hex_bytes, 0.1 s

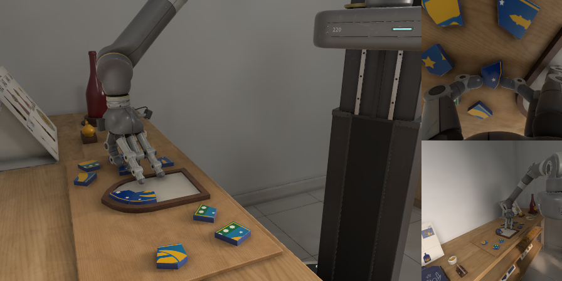R -240 366 878, 2 100 -2, 71 -3 -71, 32, tips 0 -30 158, 30 120 161, 0 26 160, -30 123 158. Camera 387, 0 31 95, 100 1 0

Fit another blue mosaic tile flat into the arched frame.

8008027C0800800800E20800800800800800800800800800800800800
